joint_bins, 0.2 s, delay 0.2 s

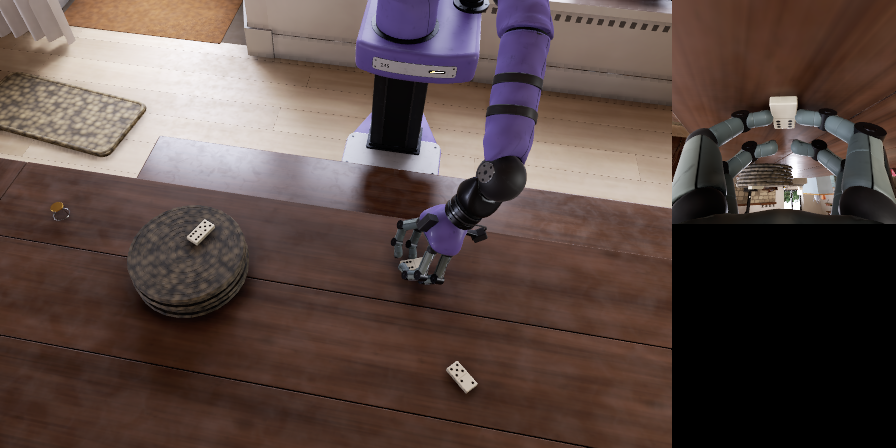R joints -36 66 -32 69 -4 49 1, 696 79 10, 20 -49 -85, 93 38 0, 21, tips 18 -18 130, 18 19 130, -18 15 129, -18 -15 129. Torso joints 472. Camera 1248 53 855, -59 -11 -80, -19 98 0

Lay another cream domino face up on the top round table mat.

135 118 130 136 123 120 112 12 128 128 128 128 129 128 128 130 129 128 126 129 128
